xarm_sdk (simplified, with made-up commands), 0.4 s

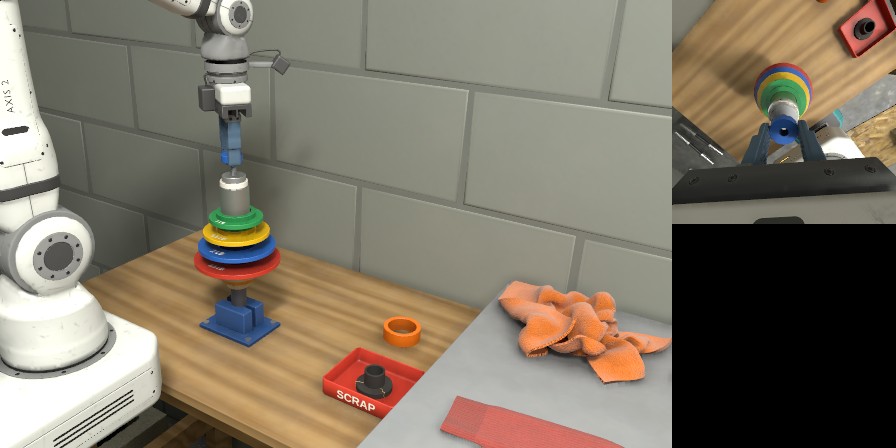R 382 -57 330, 0 0 -100, -56 -83 0, 34. Camera -396 -773 643, 77 50 -38, 55 -83 2
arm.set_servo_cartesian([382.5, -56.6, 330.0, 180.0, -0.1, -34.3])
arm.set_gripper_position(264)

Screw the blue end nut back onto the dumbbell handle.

arm.set_servo_cartesian([383.1, -56.4, 323.1, 180.0, -0.1, -34.3])
arm.set_gripper_position(0)
